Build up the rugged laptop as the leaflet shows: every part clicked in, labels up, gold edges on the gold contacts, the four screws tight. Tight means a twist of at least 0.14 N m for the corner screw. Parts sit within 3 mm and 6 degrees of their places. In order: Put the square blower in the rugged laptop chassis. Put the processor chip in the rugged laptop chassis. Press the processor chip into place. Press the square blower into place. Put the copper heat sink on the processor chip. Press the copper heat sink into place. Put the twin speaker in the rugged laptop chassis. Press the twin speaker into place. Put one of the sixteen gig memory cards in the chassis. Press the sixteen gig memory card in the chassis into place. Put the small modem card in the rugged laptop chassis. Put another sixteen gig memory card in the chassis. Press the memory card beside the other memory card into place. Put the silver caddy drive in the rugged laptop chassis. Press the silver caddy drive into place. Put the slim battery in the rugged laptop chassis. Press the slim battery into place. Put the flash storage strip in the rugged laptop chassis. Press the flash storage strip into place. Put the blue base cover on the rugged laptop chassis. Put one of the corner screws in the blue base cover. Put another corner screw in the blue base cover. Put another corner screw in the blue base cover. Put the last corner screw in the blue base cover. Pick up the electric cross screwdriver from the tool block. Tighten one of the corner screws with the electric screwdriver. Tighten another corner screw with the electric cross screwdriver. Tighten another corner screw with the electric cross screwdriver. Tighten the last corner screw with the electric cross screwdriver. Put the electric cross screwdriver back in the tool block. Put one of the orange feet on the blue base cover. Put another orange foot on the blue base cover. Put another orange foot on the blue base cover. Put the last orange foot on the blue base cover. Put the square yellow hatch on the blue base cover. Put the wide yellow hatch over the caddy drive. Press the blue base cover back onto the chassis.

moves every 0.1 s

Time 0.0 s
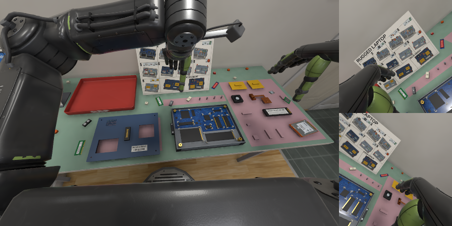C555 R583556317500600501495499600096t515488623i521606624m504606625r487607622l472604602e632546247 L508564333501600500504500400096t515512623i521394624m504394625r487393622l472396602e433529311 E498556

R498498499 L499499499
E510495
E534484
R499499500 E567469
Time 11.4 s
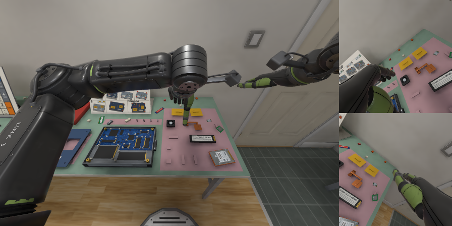C542 R574561332500600500499500600022t558598580i523631610m504638615r483634607l461616593e628543261 L512568329500600500500500400096t515512623i521394624m504394625r487393622l472396602e436533310 E500542

Rt477460508i495420516m502406469r507407478l513428495
Rt469457496i498446503m503440450r506429453l515432464
Rr503472454l504464457
Ri500494498r501496479l505492475
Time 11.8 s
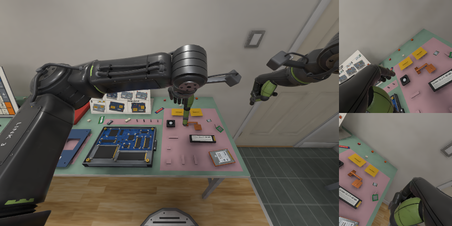C542 R574561332500600500499500600000t529550584i516554626m506544578r490540573l475538569e628543261 L512568329500600500500500400096t515512623i521394624m504394625r487393622l472396602e436533310 E500542

Ri500496499m500500496r500500493l503500494
R499502501500501500500t498498499i500496499l501500496 L496500499
R500519509500508500500 L478507499e477494495
R501538519500516500500t499499499 L458515500e457499492
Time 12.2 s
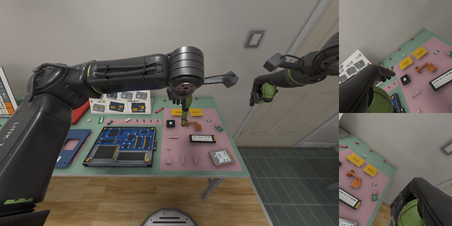C542 R574564334500600500504500600000t523545581i517549625m506544574r490540567l477538560e627543262 L509569329500600500500500400096t515512623i521394624m504394625r487393622l472396602e432532309 E500542

R499547523500520499500t498499499i500499500 L447519501e448510490
R500548524500521499500 L447520501e450517488
R501549524501521499500t499500500 L448520500e450516483
R502548523501520499500 L449519499
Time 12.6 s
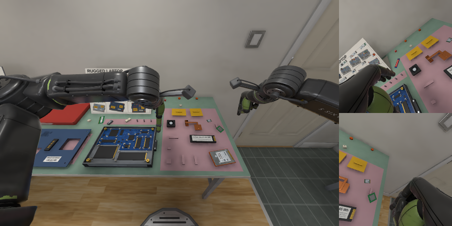C542 R575585344500600500533500594000t521544580i517547624m506544574r490540567l477538560e625547270 L487578330501600500500500400096t515512623i521394624m504394625r487393622l472396602e410538303 E500542

R502548523501520500500 L449519499
R502548524501521500500 L448519499
R501547524501521499500 L448519500
R501547523501520499500 L448519500
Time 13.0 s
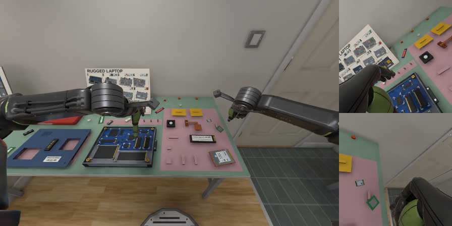C542 R576607355500600500560500580000t521544580i517547624m506544574r490540567l477538560e618554282 L465587330501600500500500400096t515512623i521394624m504394625r487393622l472396602e389546289 E500542

R501544521500519499500 L449519500
R502537517500516500500 L450519500
R501522510501510500500 L449519500
L449519499
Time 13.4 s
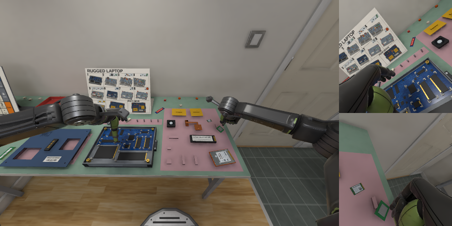C542 R576623362500600500577500564000t521544580i517547624m506544574r490540567l477538560e610561290 L443596331500600500500500400096t515512623i521394624m504394625r487393622l472396602e374553269 E500542

R500499499 L449519499500499500500
L453517500
L471510500
L490503500
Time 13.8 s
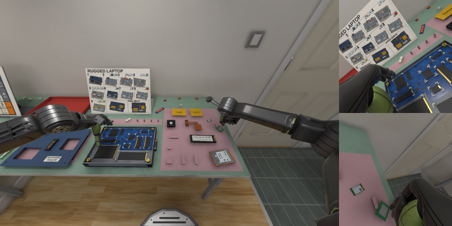C542 R576623362500600500577500564000t521544580i517547624m506544574r490540567l477538560e610561291 L424603331501600500501500400096t515512623i521394624m504394625r487393622l472396602e368555253 E500542

hold
hold
hold
hold
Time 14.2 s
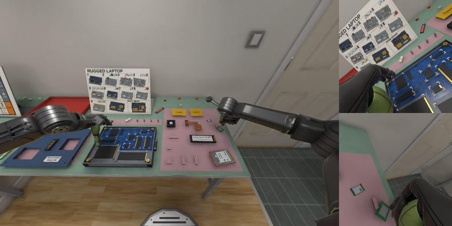C542 R576623362500600500577500564000t521544580i517547624m506544574r490540567l477538560e610561290 L424603331500600500501500400096t515512623i521394624m504394625r487393622l472396602e368555253 E500542

R501498499 L501498498
L502497498
hold
R501499499
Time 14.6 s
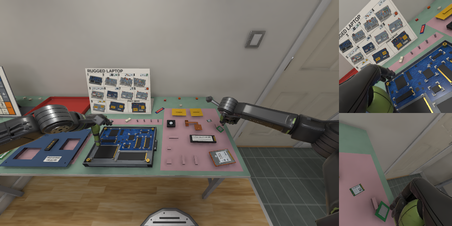C542 R577623362500600500577500564000t521544580i517547624m506544574r490540567l477538560e610561290 L424603331500600500501500400096t515512623i521394624m504394625r487393622l472396602e368555253 E500542

hold
hold
R493503506
R486507512
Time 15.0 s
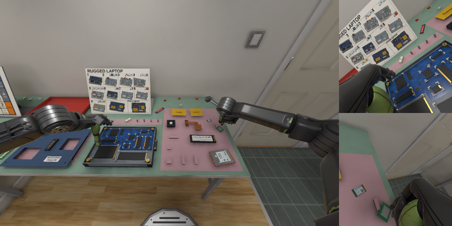C542 R574624364500600500577500564000t521544580i517547624m506544574r490540567l477538560e609561291 L424602331500600500501500400096t515512623i521394624m504394625r487393622l472396602e368555253 E500542

R484509513
R487509511
R492508506 L500499499
R498507501
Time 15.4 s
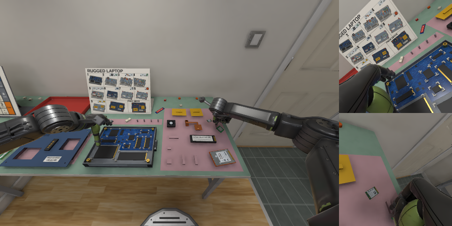C542 R570628368500600500577500564000t521544580i517547624m506544574r490540567l477538560e603564296 L424603331500600500501500400096t515512623i521394624m504394625r487393622l472396602e368555253 E500542

R503505497
R505502495
R505500493
R505499493
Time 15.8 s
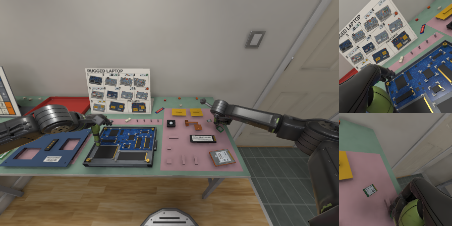C542 R571629366500600500577500564000t521544580i517547624m506544574r490540567l477538560e604564295 L424603331500600500501500400096t515512623i521394624m504394625r487393622l472396602e368555253 E500542

R506499493
R506499493
R506499493
R506499493
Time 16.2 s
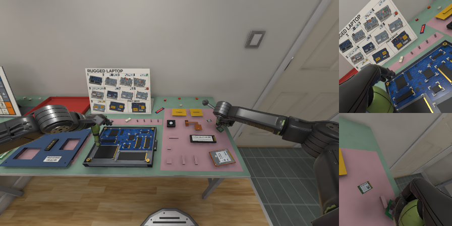C542 R574629363500600500577500564000t521544580i517547624m506544574r490540567l477538560e607564293 L424603331500600500501500400096t515512623i521394624m504394625r487393622l472396602e368555253 E500542

R505496493
R505492493
R505485494
R504481495
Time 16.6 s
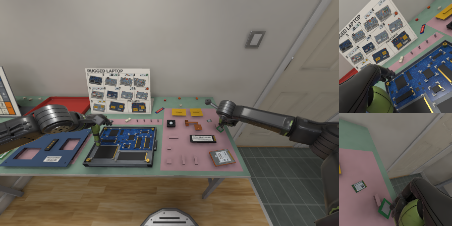C542 R576625361500600500577500564000t521544580i517547624m506544574r490540567l477538560e610562290 L424603331500600500501500400096t515512623i521394624m504394625r487393622l472396602e368555253 E500542

R502486497
hold
hold
hold
hold
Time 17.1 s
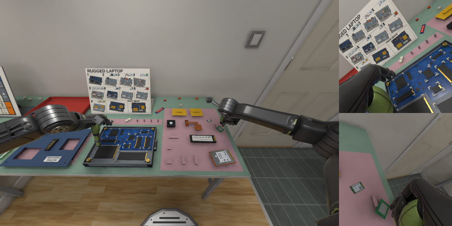C542 R576623361500600500577500564000t521544580i517547624m506544574r490540567l477538560e610561290 L424603331500600500501500400096t515512623i521394624m504394625r487393622l472396602e368555253 E500542

hold
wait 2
R496503506
R492506512
R489506514
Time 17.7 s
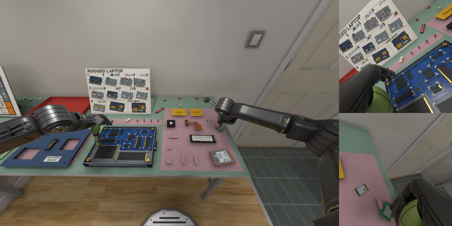C542 R574625364500600500577500564000t521544580i517547624m506544574r490540567l477538560e608562292 L424603331500600500501500400096t515512623i521394624m504394625r487393622l472396602e368555253 E500542

R490506514
R493506509
R497507504
R499507501
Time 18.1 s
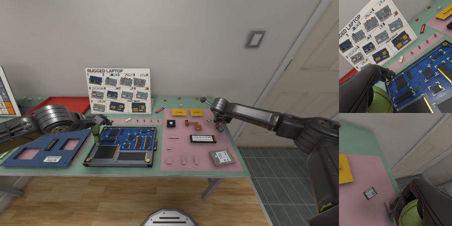C542 R571628368500600500577500564000t521544580i517547624m506544574r490540567l477538560e604564295 L424603331500600500501500400096t515512623i521394624m504394625r487393622l472396602e368555253 E500542

R501506499
R501503499
hold
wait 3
R500500499
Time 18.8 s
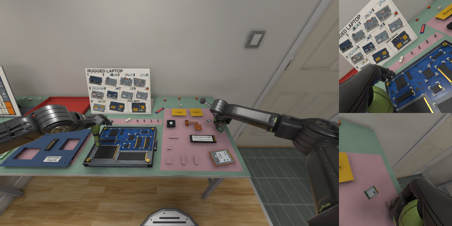C542 R571630368500600500577500564000t521544580i517547624m506544574r490540567l477538560e603564296 L424603331500600500501500400096t515512623i521394624m504394625r487393622l472396602e368555253 E500542

hold
R501501499
hold
R501500499
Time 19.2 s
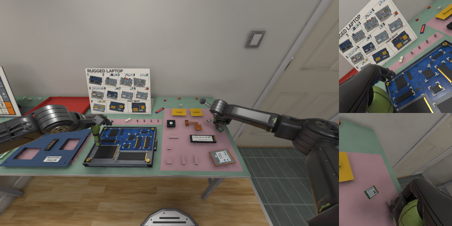C542 R571630368500600500577500564000t521544580i517547624m506544574r490540567l477538560e603565296 L424603331500600500501500400096t515512623i521394624m504394625r487393622l472396602e368555253 E500542

R500501499
hold
R500499499
Ri500502501
hold
Ri500502501
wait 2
R502499498i499502501
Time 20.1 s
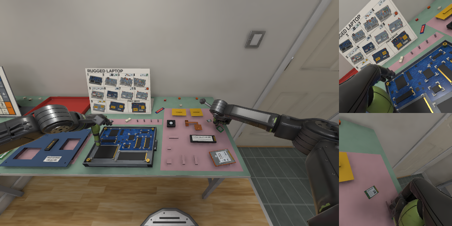C542 R571630368500600500577500564000t521544580i518548624m506544574r490540567l477538560e603565296 L424603331500600500501500400096t515512623i521394624m504394625r487393622l472396602e368555253 E500542

R504499496
R505499494
R505500494i500501500
R504500495i499501500
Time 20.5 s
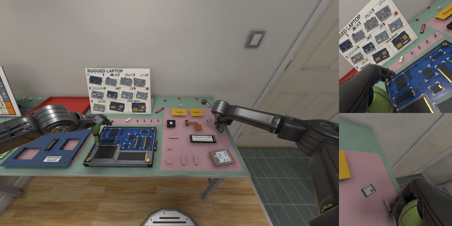C542 R573630366500600500577500564000t521544580i517549625m506544574r490540567l477538560e605564294 L424603331500600500501500400096t515512623i521394624m504394625r487393622l472396602e368555253 E500542

R504499495i500499500
R504498495i500497499
R505498494i500498500
R505494494
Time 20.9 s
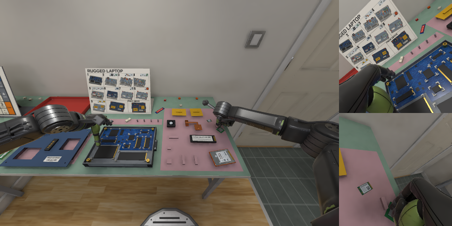C542 R574630364500600500577500564000t521544580i517548624m506544574r490540567l477538560e607564292 L424603331500600500501500400096t515512623i521394624m504394625r487393622l472396602e368555253 E500542

R505489494
R505484494
R504483494
R502489496
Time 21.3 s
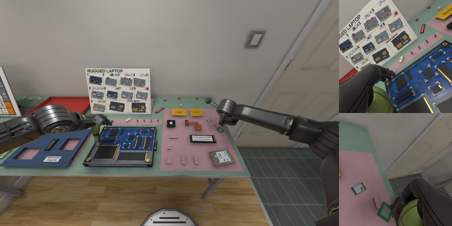C542 R576624362500600500577500564000t521544580i517547624m506544574r490540567l477538560e610562290 L424603331500600500501500400096t515512623i521394624m504394625r487393622l472396602e368555253 E500542

R501496498
hold
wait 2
Li501500500r500508501l500502501
Li502500500m501500500r500538496l502520507
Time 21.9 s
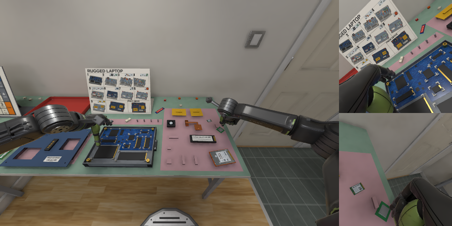C542 R576624362500600500577500564000t521544580i517547624m506544574r490540567l477538560e610561290 L424603331500600500501500400096t515512623i522395624m504394625r487399622l472398603e368555253 E500542

Li502500500m502500500r502563471l505551498
Lr502553450l507561471
Lr502525452l505540452
Lr501504474l502514463
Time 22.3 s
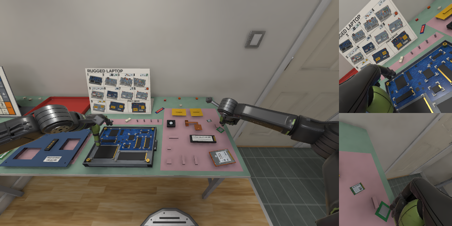C542 R576624362500600500577500564000t521544580i517547624m506544574r490540567l477538560e610561290 L424603331500600500501500400096t515512623i523394624m506394625r490460571l479462569e368555253 E500542

Ll500499485
Lr500500498l501500498
R500491494500493500500 L510501505t500489501i500515501m500512500r500500498l500499497
R499477485500481500500 L528504514t500488501l500500497
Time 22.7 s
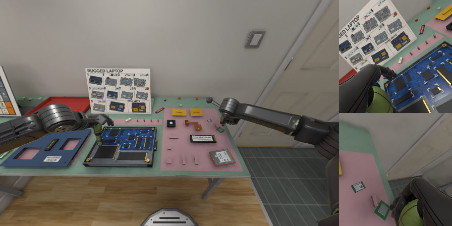C542 R576621360500600500571500570000t521544580i517547624m506544574r490540567l477538560e611561289 L427603333501600500501500400089t515506624i523404626m506401625r490460566l479461561e369555255 E500542

R499471475500474500500 L542506521t500486501i501512500m500512500
R499475467500471500500 L546507523t500489500m500510500
R498479463499471500500 L546507523t500495500i500504500m500505500
R496479461499471501500 L545507523t500496500m500505500e531506546
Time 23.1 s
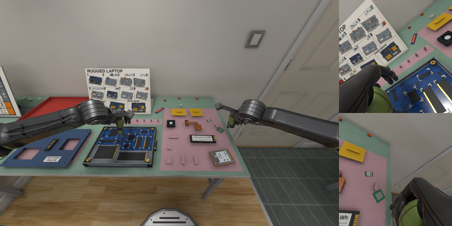C542 R575610346501600500536500593000t521544580i517547624m506544574r490540567l477538560e623556274 L447607343501600500501500400067t515494624i524412625m506411625r490460566l478461560e378558276 E500542

R495479461499470501500 L545508523t500491500i499506500m500504500r500500499l501500499e534505543
R496479461500470501500 L544507523t500499500i500501500m501500500r500499500l501500500e536504539
R497484470500477501500 L544508523t500501500m501500500r500500501
R498491485 L544507524r500500501
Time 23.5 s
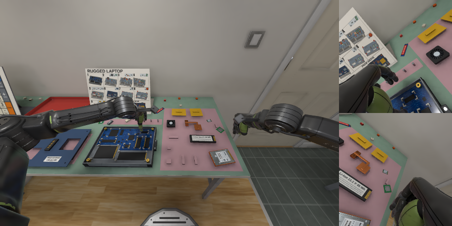C542 R574603332501600501500499600000t521544580i517547624m506544574r490540567l477538560e630553256 L466611354500600500501500400063t515492625i523414625m507413625r490460566l479461560e393561294 E500542

L544508524501501500500m500501500
R499499500 L544508524
R499499499500500500500 L544507523e544503522
L544506523e548503520
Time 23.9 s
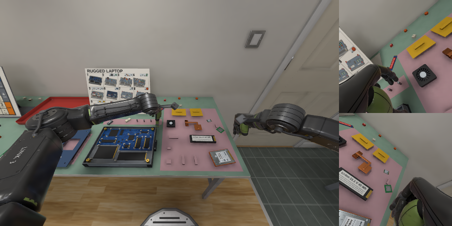C542 R574603332500600500499500600000t521544580i517547624m506544574r490540567l477538560e631553254 L486614364500600500500500400064t515493625i524414625m507414625r490460566l479461560e412563305 E500542

L542508522e545504515
L538512520
L527510515
L512504506
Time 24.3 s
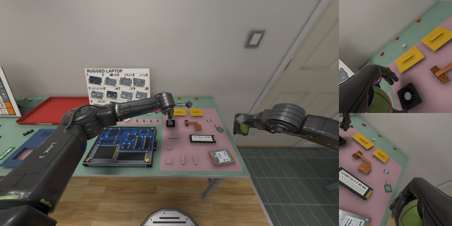C542 R573603332500600500499500600000t521544580i517547624m506544574r490540567l477538560e630553254 L500619372500600500500500400064t515493625i524414625m507414625r490460566l479461560e430565310 E500542

L501500501
hold
hold
hold
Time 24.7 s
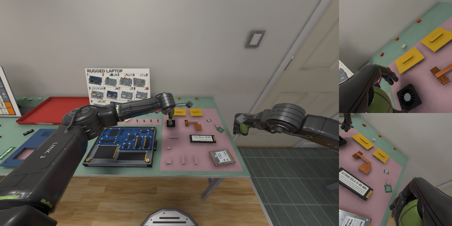C542 R573603332500600500499500600000t521544580i517547624m506544574r490540567l477538560e631553255 L500619372500600500500500400064t515493625i524414625m507414625r490460566l479461560e431566311 E500542

hold
L498499499
hold
hold
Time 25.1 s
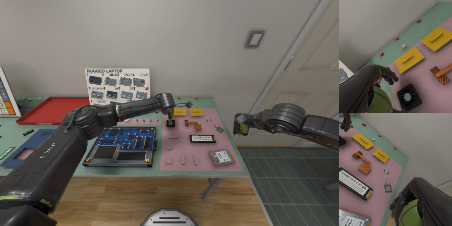C542 R573603332500600500499500600000t521544580i517547624m506544574r490540567l477538560e630553255 L500619372500600500500500400064t515493625i524414625m507414625r490460566l479461560e431566310 E500542

hold
L501510499
L503520499
L503521498
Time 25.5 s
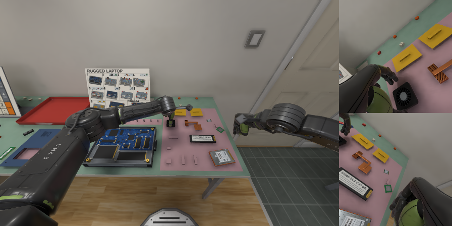C542 R573603332500600500499500600000t521544580i517547624m506544574r490540567l477538560e630553255 L501625372500600500500500400064t515493625i524414625m507414625r490460566l479461560e432568310 E500542

L501516498
L499508499
L499502499
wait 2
Lt500496500i500505500m500505500
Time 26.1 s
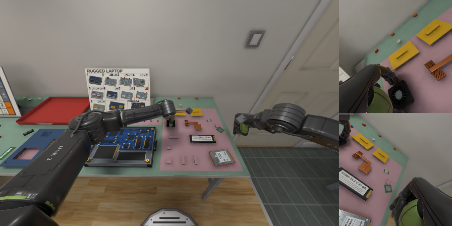C542 R573603332500600500499500600000t521544580i517547624m506544574r490540567l477538560e630553255 L501628372500600500500500400064t515493625i524414625m507414625r490460566l479461560e433571310 E500542

hold
Lt500496500i500505500m500505500
Lt500496500i500505500m500505500
Lt500496500i500505500m500505500
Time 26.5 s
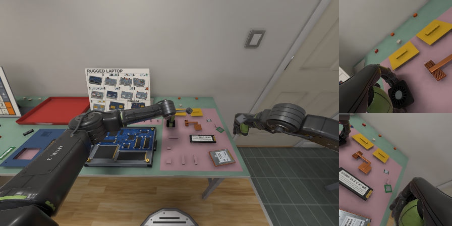C542 R573603332500600500499500600000t521544580i517547624m506544574r490540567l477538560e630553255 L501628372500600500500500400053t515488625i524420625m507420625r490460566l479461560e433571310 E500542

Lt500496500i500505500m500505500
Lt500493499m500503499
Lt502475496i499510499m499510497r500500497l500500498
Lt503460489i498518496m499518494l500500497
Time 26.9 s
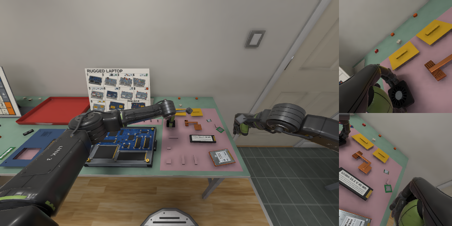C542 R573603332500600500499500600000t521544580i517547624m506544574r490540567l477538560e630553255 L501628372500600500500500400049t515487624i524422626m506422625r490460566l479461559e433571310 E500542

Lt504457486i498521495m499521493r500500497l501500497
Lt504456485i498524494m499523492r500500497l501499497
Lr500500497
Lr500500497l500500498
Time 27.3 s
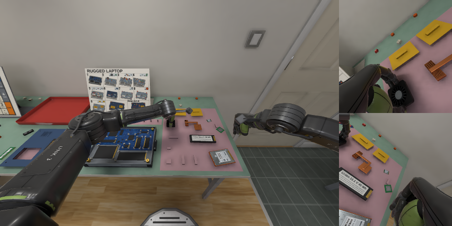C542 R573603332500600500499500600000t521544580i517547624m506544574r490540567l477538560e630553255 L501628372500600500500500400047t515485624i523423625m506423625r490460561l479460555e433571310 E500542

Lr500500497l500500498
hold
L499498499500501500500r500499498l500499498
L499498498500503500500t504470487i499520495m500518495r500499498l500499498
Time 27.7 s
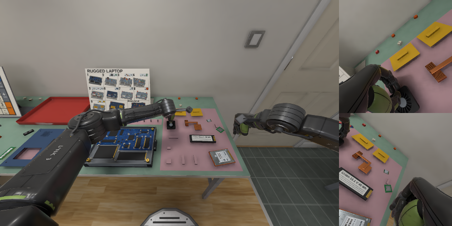C542 R573603332500600500499500600000t521544580i517547624m506544574r490540567l477538560e630553255 L501627372501600500499500400000t518450614i522441621m505442619r490460558l479460553e432570310 E500542

L498488499500507500500t501489496i499513497m500511499
L495474498500512500500t501489496i499515496m500509499r500499499l500499499e487484501
L492475497500512500500t497517510i501497503m501494507r500500509l500501508e484483500
L493487498500507500500t497514509i501498503m501494507e490493499
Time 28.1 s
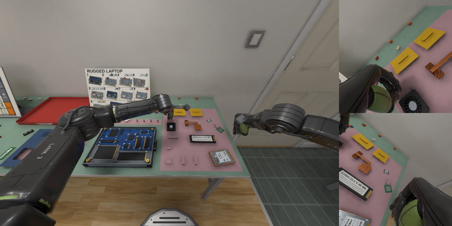C542 R573603332500600500499500600000t521544580i517547624m506544574r490540567l477538560e630553255 L499620372500600500485500401000t518449617i524443624m505450620r491459559l478460553e427566310 E500542

L497497499500502500500t497511507i500501501m501496505e499501500
Lt499500502i500505500m500503501e501501500
L500499499i500506500m500505500
Lt500496500i500505500
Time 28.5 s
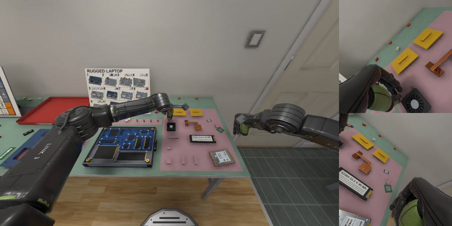C542 R574603332500600500499500600000t521544580i517547624m506544574r490540567l477538560e630553254 L499619371500600500484500401000t515459624i524445626m506448625r490459566l478460560e426566310 E500542

Lt500495499i499503499m500502499
L499497499t502479491i497510495m499510494r500500498l501500498
L499493499t502478490i498510496m499511494r500500497l501500497
L500490499t501488495i499505498m500506497
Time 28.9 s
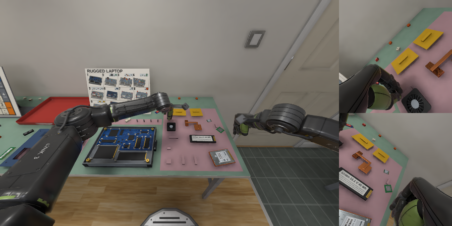C542 R574603332500600500499500600000t521544580i517547624m506544574r490540567l477538560e630553254 L499618371500600500484500401000t515455623i523448625m506450625r490459564l479460558e426565310 E500542

L499493499t500498500i500501500m500502500r500500497l501500497
Lt500499500i499500500m499501500r500500497
L499499499t500498499l500500498
Lr499499498
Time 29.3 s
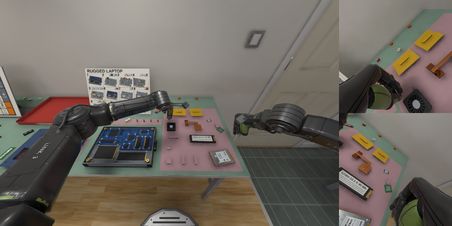C542 R574603332500600500499500600000t521544580i517547624m506544574r490540567l477538560e630553255 L499617371500600500484500401000t515457624i523447625m506449626r491460561l479460555e426565310 E500542

L501501495500498500500t500499499i501500500m500500499l500499499
L506506484500489500500t500510501i502490501m501489501r500500501l500500501
L509509478500484500500t500527502i503476502m501473502r500502503
L506506485t500534501i500474501m500472501r500502504
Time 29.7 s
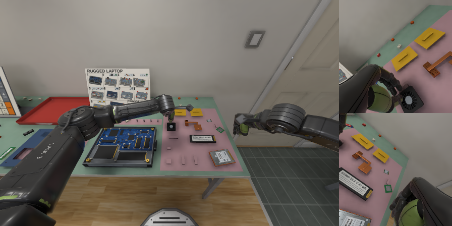C542 R574603332500600500499500600000t521544580i517547624m506544574r490540567l477538560e631553254 L501619366500600500497500400015t515467625i525437627m506437627r490460562l479460555e429567310 E500542

L502501495500497500500t500526499i499479499m500478499l500500502
Li498487498m500488498r500500502
Ll500500502
Lr500499501l500500502
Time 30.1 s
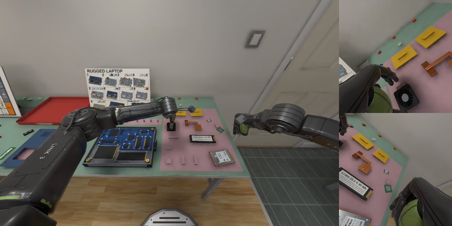C542 R573603332500600500499500600000t521544580i517547624m506544574r490540567l477538560e630553255 L502620365500600500500500400062t515492624i524414625m506415625r490461565l478460557e430567310 E500542

L499508499500498500500m500499500r500499501
L499519499500495500500r500499501
L498522499
L498518500500498500500l501501501
